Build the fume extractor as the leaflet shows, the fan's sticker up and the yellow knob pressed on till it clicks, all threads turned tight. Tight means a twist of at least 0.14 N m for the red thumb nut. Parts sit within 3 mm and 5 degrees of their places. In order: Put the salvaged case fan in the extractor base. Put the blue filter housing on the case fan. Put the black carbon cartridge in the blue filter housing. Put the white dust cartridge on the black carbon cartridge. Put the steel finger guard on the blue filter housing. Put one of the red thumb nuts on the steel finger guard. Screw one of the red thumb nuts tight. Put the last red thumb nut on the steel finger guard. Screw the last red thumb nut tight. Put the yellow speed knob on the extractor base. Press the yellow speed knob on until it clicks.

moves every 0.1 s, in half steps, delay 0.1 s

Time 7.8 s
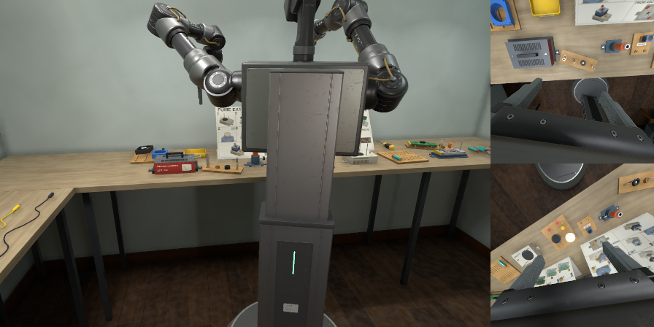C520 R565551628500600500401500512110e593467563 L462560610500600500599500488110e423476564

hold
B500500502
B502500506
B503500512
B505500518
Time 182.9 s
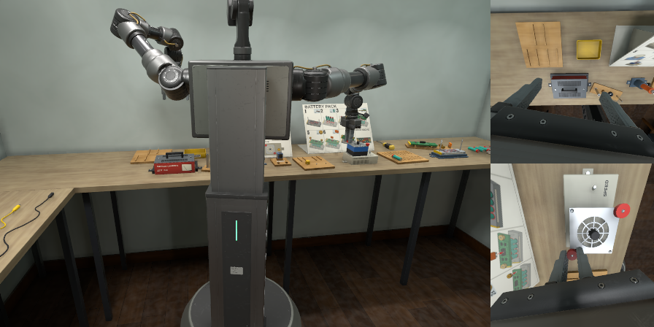C520 R638617657500600500538500408017e637527600 L409561650500600500600500493110e373476602

R503498499501618498500e501496498
R503498499500618500500
R501498498500616500500e498496499
R501498498500616500500
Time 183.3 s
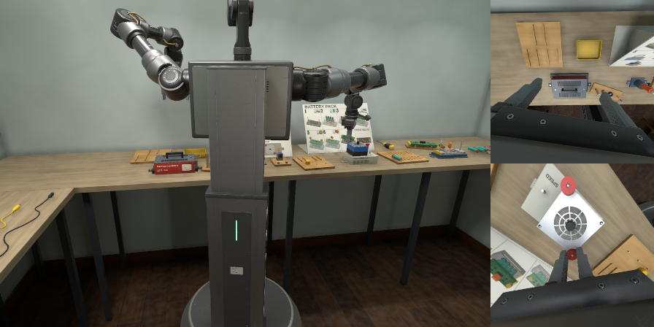C520 R638617657500600500458500409017e638528599 L409560650500600500600500493110e373476602

R501498498500616500500e497494501
R501498498500618500500
R501498498500618500500e497496501
R501498498500618500500
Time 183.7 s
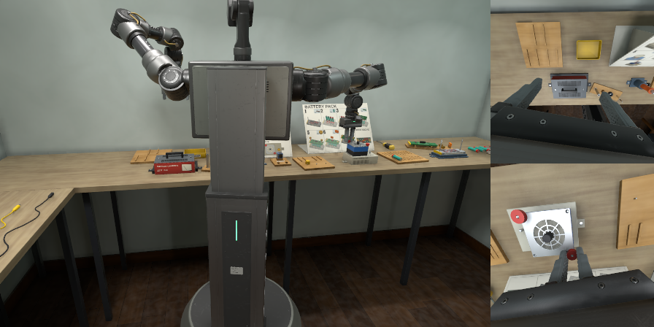C520 R638617657500600500402500481017e638527599 L409560650500600500600500493110e373476602

R501498498500616500500e497494501
R501498498500616500500
R501498498500616500500
R501498498500608500510e501510498
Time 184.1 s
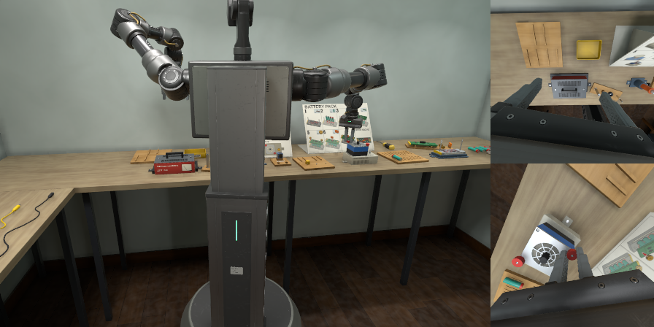C520 R638617657500600500420500559017e638527599 L409560650500600500600500493110e373476602

R501498498500572500509
hold
hold
R499500502500492500500
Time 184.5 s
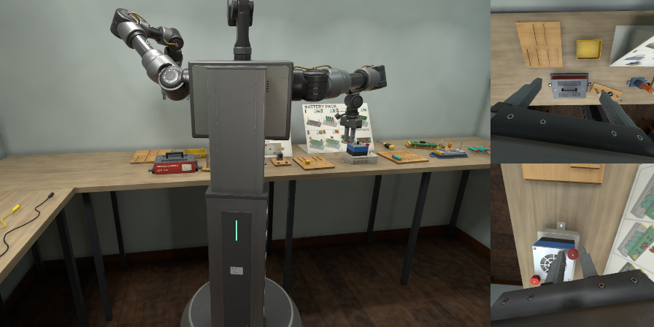C520 R639617656500600500451500587026e638529599 L409560650500600500600500493110e373476602

R499500502500458500500
R498500499500420500500
R498500499500400500500
R501500498500394500500e497480503
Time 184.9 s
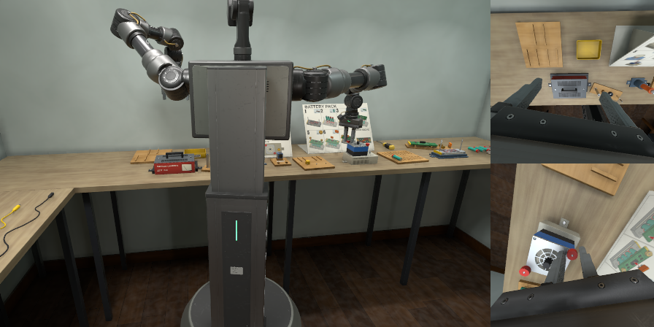C520 R638617657500600500422500563026e638528599 L409561650500600500600500493110e373476602

R500498500500394500500
R500498500500394500500
R500500500498394499500
R500500500498394499500
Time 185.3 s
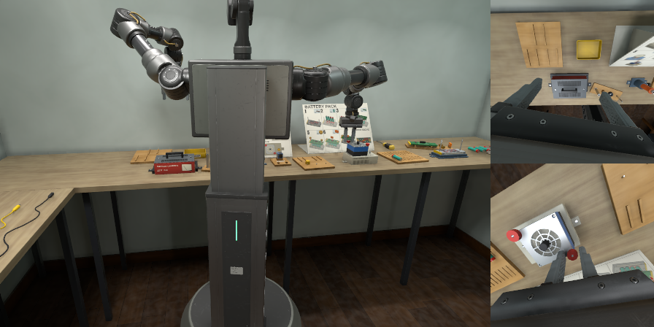C520 R639617657500600500400500493026e637525599 L409561650500600500600500493110e373476602

R500500500500394500500
R500500500500394500500
R500498500500394500500e501498498
R498500499500396500500
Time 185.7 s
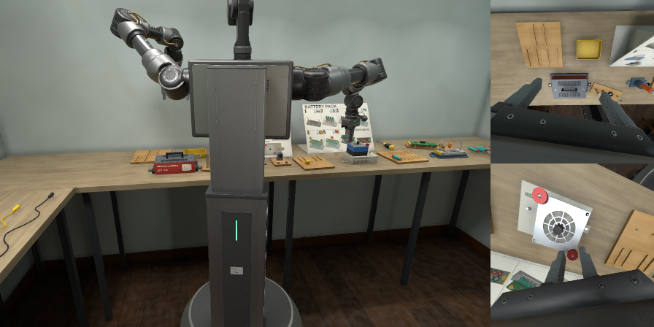C520 R639617657500600500426500433026e636522600 L409561650500600500600500493110e373476602

R500500500500396500500
R500498500500402500500e500500500
R500500500500436500500
R501500498500474500500
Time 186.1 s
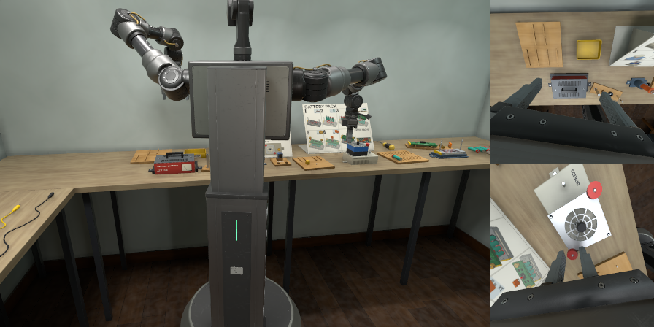C520 R638617657500600500497500400026e636522600 L409560650500600500600500493110e373476602

hold
R500500500500500500473
hold
hold
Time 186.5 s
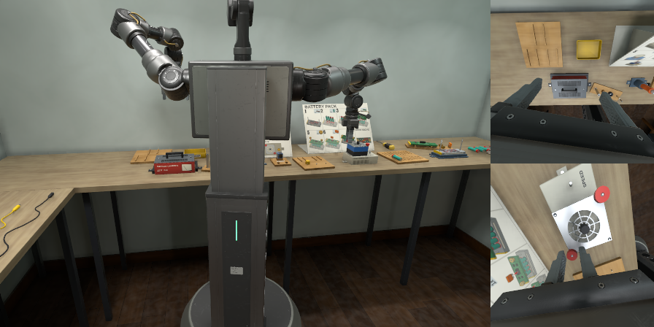C520 R638617657500600500502500400019e636523600 L409560650500600500600500493110e373476602

hold
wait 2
R500500500500542500500
R500500500500584500500
R500500500500606500500
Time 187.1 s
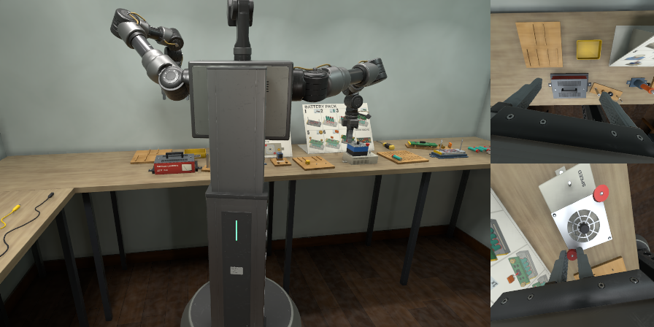C520 R638617657500600500492500400018e637523600 L409560650500600500600500493110e373476602

R500500500500606500500
R500500500500606500500
R500500500500606500500e506508496
R500500500500608500500e503498499
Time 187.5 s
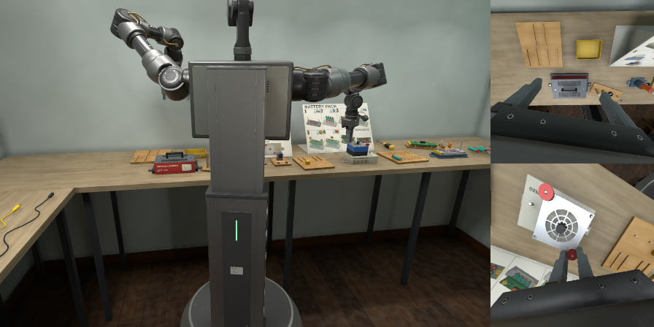C520 R638617657500600500427500432018e637527600 L409560650500600500600500493110e373476602

R500500500500606500500
R500500500500608500500e500496500
R501500498500608500500
R500498500500606500500e500498500
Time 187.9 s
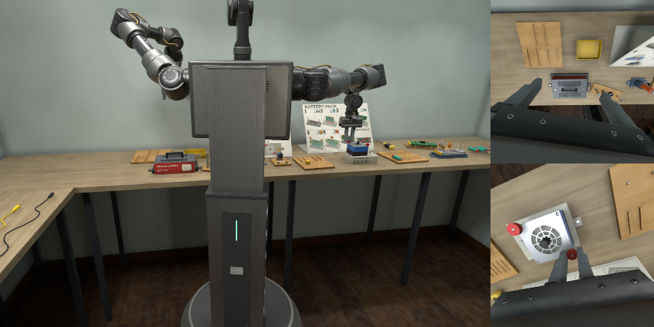C520 R638617657500600500400500492018e637527599 L409560650500600500600500493110e373476602

R500498500500606500500e503498499
R500498500500608500500
R501500498500600500500
R500500500500564500500
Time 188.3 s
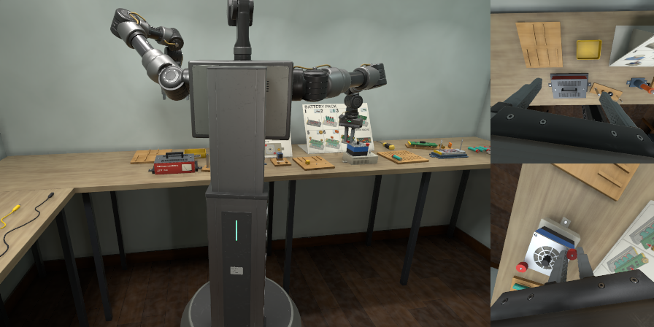C520 R638617657500600500428500570018e637528599 L409560650500600500600500493110e373476602

R501500498500526500500
hold
hold
R500500500500502500514
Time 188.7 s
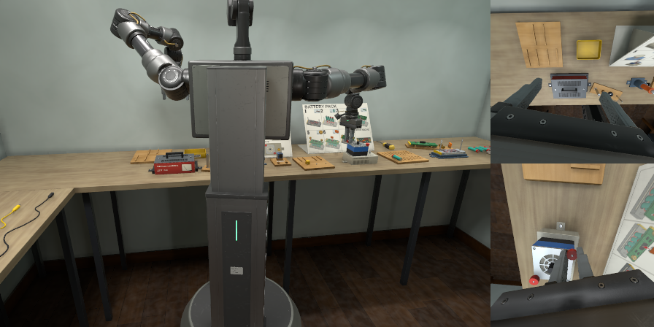C520 R638617657500600500450500587018e638529599 L409561650500600500600500493110e373476602

hold
hold
hold
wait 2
R493472497500494500500e505474493
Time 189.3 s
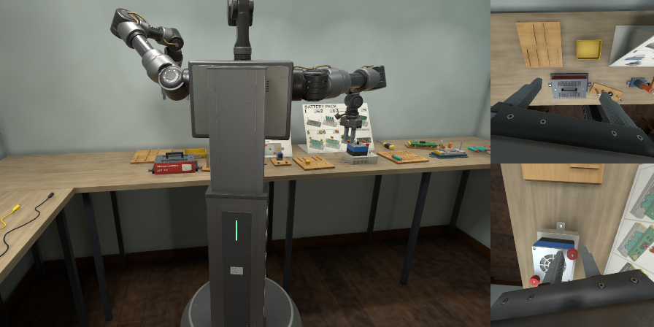C520 R638617657500600500451500587032e638529599 L409560650500600500600500493110e373476602

R486446492500490500506e505452489
R468442484500478500500e510454480
R449460477500466500500e507462483
R440476473500460500500e507470483
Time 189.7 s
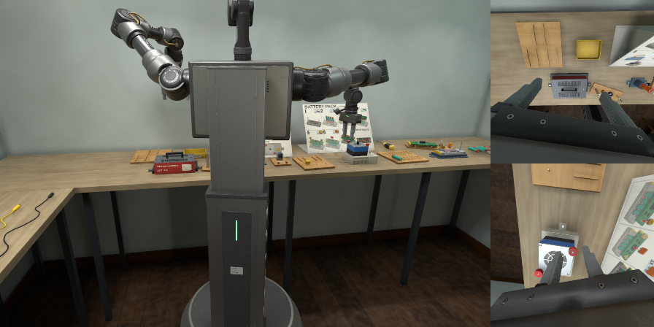C520 R637610656500600500447500585038e639522597 L410561650500600500600500493110e373476602

R439486470500460500500e506478485
R438490472500460500500e504486491
R440494473499460502500e498490499
R440496473497460501500
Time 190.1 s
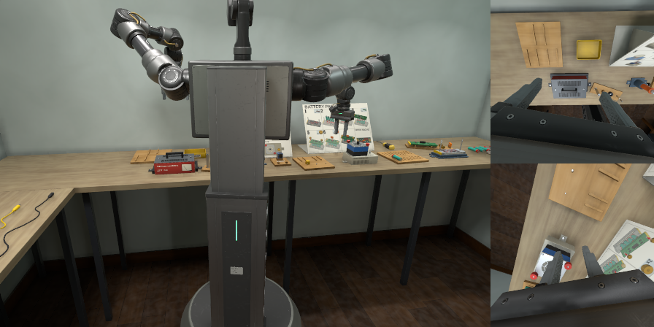C520 R624605650501600501425500566038e640517594 L409560650500600500600500493110e373476602

R440496473499460502500
R438498472500460500500
R439500470500460500500
R440502473500460500500
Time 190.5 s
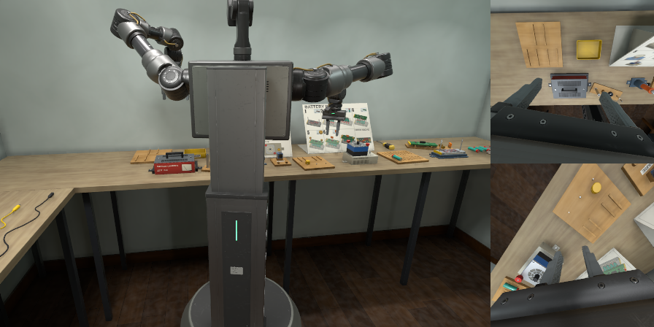C520 R610604643500600500408500539038e640516594 L409560650500600500600500493110e373476602

R440504473499460502500
R440508473497460501500
R440512473497460501500
R440518473500460500500e483500525
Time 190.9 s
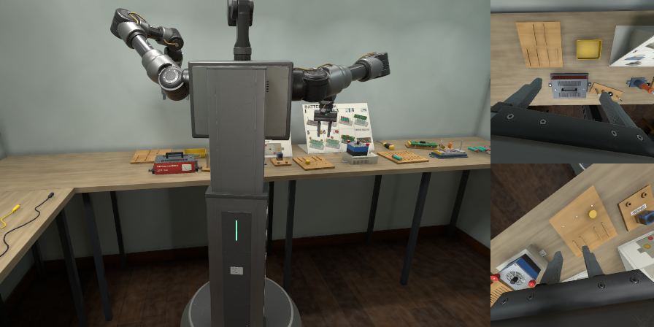C520 R598605637500600500401500511038e638516597 L409560650500600500600500493110e373476602

R440526473500460500500e479504530
R442540474500462500500e474518537
R445554475499466502500e474530537
R462558482499476502500
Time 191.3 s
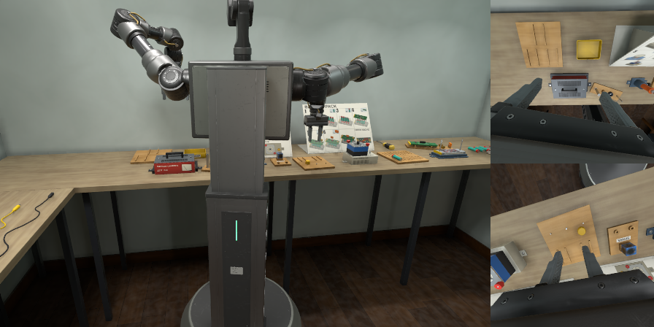C520 R585611632501600500402501482038e633518604 L409560650500600500600500493110e373476602

R480552490499486502500
R493538497500494500500
R496528498
R498518499e502524501
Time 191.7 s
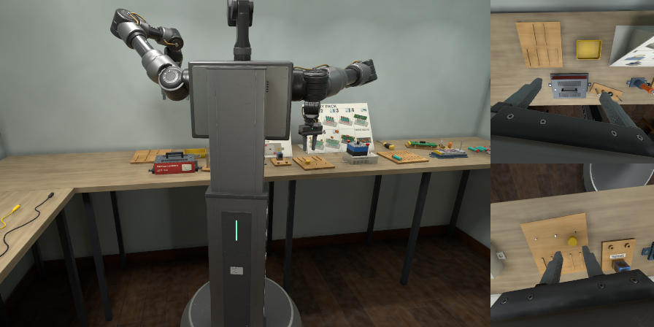C520 R580621629500600499405500470038e629524608 L409560650500600500600500493110e373476602

R500510500e509516495
R502506501e506506496
R501504498
hold
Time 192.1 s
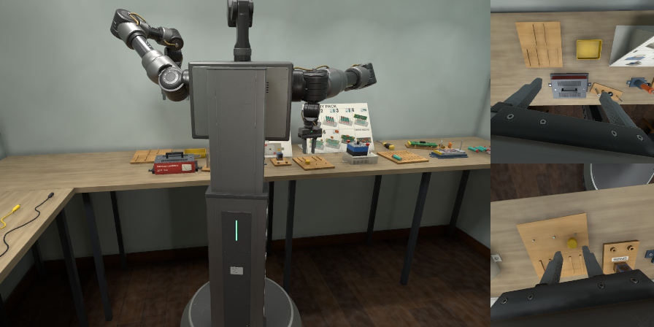C520 R580624629500600500405500470038e630528609 L409561650500600500600500493110e373477602

hold
R500500500
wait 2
R500522500502490501500
R499544502502480501500
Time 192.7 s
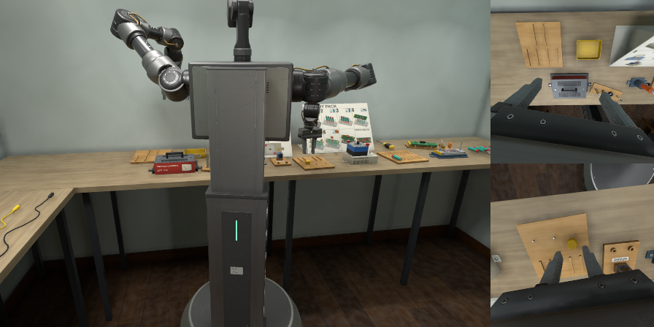C520 R580624629500600500405500470038e630528609 L409560650500600500600500493110e373477601

R500554500500482500500
R499546502
R500536500500498500500
R500524500
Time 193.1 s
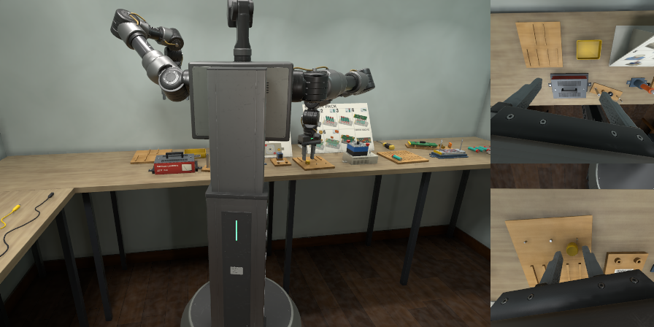C520 R580634629500600500408500461038e629534610 L409560650500600500600500493110e373477601

R500512500
hold
hold
R500500500500500500462
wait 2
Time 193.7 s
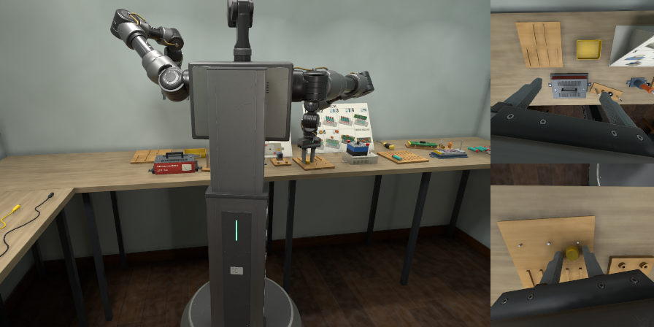C520 R580637629500600500408500460038e628537610 L409560650500600500600500493110e373477601

hold
hold
hold
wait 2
R500484500
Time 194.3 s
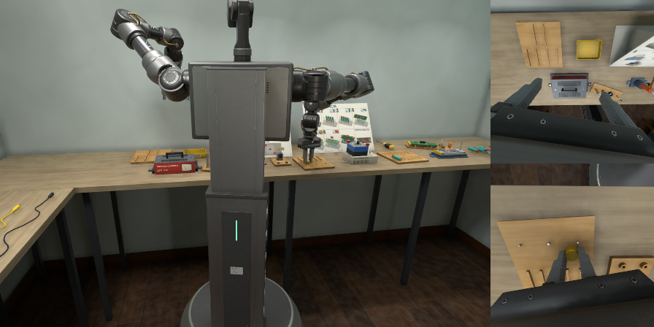C520 R580637629500600500408500460023e628537610 L409560650500600500600500493110e373477601

R500466500
R503444499500498500500
R508426501500496500500e512442488
R522410505500492500500
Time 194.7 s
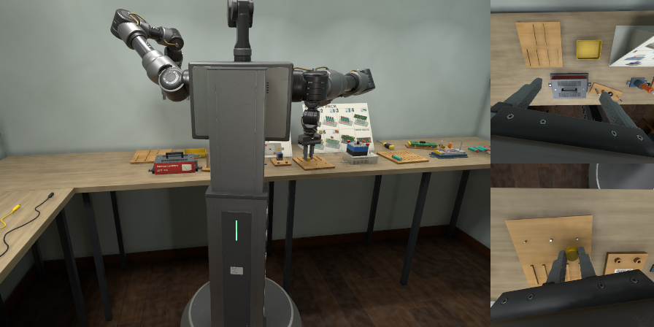C520 R580633629500600500408500460023e629533609 L409560650500600500600500493110e373477601

R540404508500484500500
R562412513498476499500
R581426519498470499500
R593444521498464499500e532460444
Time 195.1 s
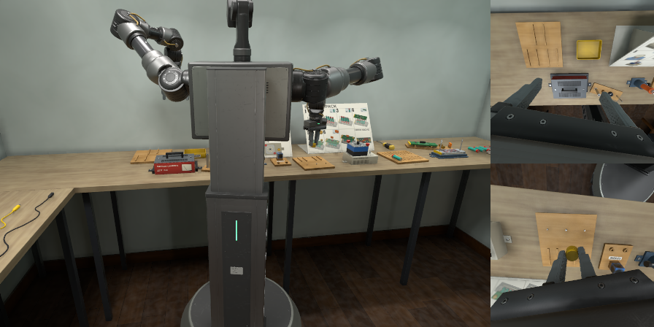C520 R586614631500600501412500452023e635520601 L409561650500600500600500493110e373477601

R598460524500462500500e526462448
R598474524500462500500e523476455
R600482524501462498500
R600490524501460498500
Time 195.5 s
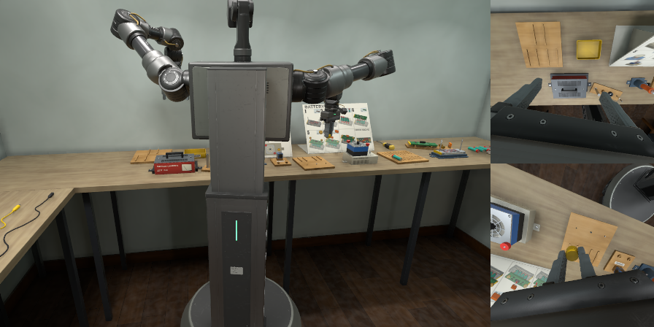C520 R607603636499600500429499429023e642513590 L409560650500600500600500493110e373477601

R602496525501460498500
R600500524501460498500
R600502524501462498500
R600506524501462498500
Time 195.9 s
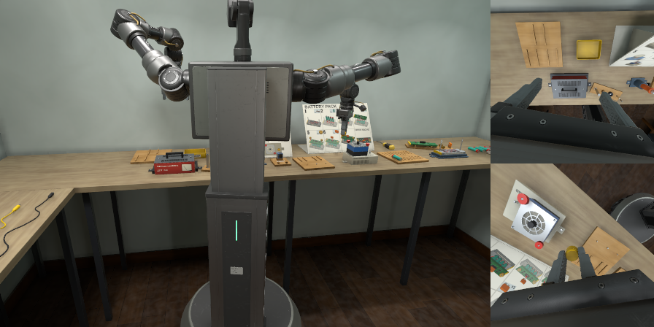C520 R628602641499600500452499412023e644514586 L409560650500600500600500493110e373477602

R601510523501460498500
R602516525501460498500
R600522524501462498500
R594532524501464498500
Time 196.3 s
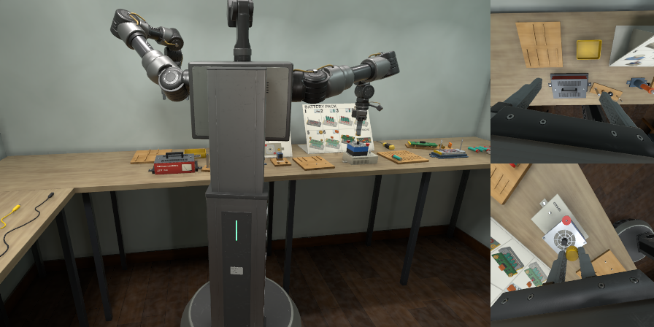C520 R649603646499600499478499403023e643516589 L409560650500600500600500493110e373477601

R582540521501466498500e475544550
R558544516501476498500e477554545
R536544508501486498500e483546530
R516536504e491530516
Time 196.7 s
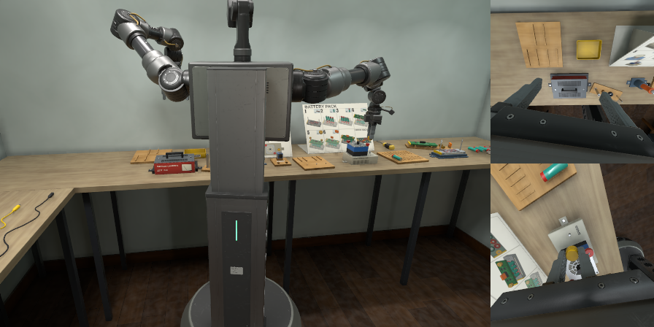C520 R665611651499600499500499400023e638523598 L409561650500600500600500493110e373477601

R504524502e500520506
R500514500
R500510500
R500508500500498500500
